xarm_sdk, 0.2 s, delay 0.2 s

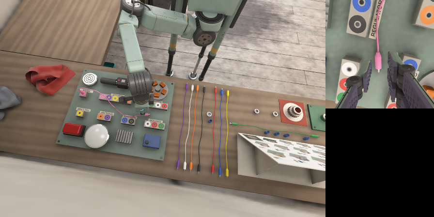R 652 -245 77, 1 -4 -100, -98 -21 0, 23. Base. Camera 893 -151 772, -35 -1 -94, -12 99 4
arm.set_servo_cartesian([651.8, -244.8, 77.1, -179.9, -2.4, -77.8])
arm.set_gripper_position(162)
base.move(0.0, 0.0, 0.0)

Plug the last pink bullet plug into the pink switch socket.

arm.set_servo_cartesian([652.3, -247.4, 60.3, -180.2, 0.4, -76.5])
base.move(0.1, 0.0, 0.0)
